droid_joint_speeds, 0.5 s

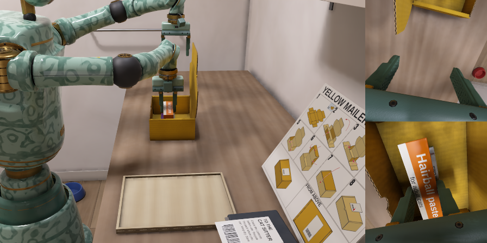R joints 100 1 -90 70 123 -109 16, 541 33 71, 0 -2 -100, 100 -4 0, 35. L joints 120 36 -93 75 147 -127 -8, 586 243 234, -1 1 -100, -100 6 1, 85. Torso joints 242. Base. Camera 473 -1164 542, 9 91 -40, 100 -10 1

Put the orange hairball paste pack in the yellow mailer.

[-0.08, -0.01, -0.02, -0.02, -0.10, 0.06, -0.04, 0.52, 0.00, 0.00, 0.00, 0.00, 0.00, 0.00, 0.00, 0.23, 0.000, 0.000, 0.000, 0.000]
